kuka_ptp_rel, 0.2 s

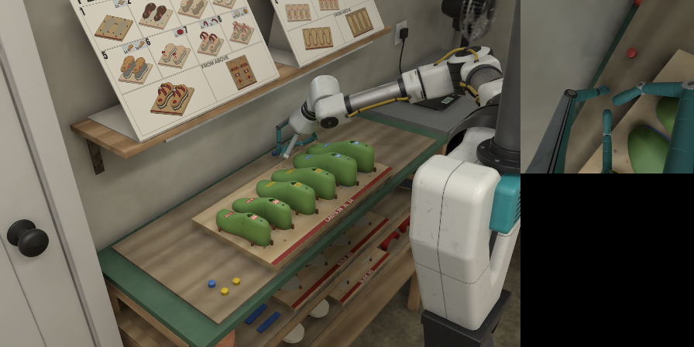R joints 83 61 -101 93 55 -43 -131, 752 -413 22, 58 1 -82, -82 -1 -58, 9, tips 0 0 200, 14 8 146, -14 8 146. Torso joints 318. Base. Camera -148 606 785, 59 -61 -53, -74 -67 -5

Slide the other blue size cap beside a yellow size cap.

PTP_REL {A1 -0.05, A2 1.20, A3 0.46, A4 2.45, A5 -2.26, A6 -0.36, A7 2.04}
GRIP(8.9)
